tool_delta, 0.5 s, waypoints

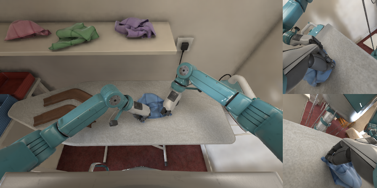R 133 564 290, 0 100 0, -65 0 -76, 0, tips 13 53 121, 21 51 124, 3 48 123. L 1 563 253, 1 100 1, -100 1 -9, 0, tips 13 -42 125, 21 -46 124, 5 -52 125. Base. Head 0 54. Camera 1457, 0 81 58, 100 0 0

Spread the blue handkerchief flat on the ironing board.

R504503473500500501501t506519489i499484492m502493496 L499505473499501501501t506467484i497518491m501510495 B500500500
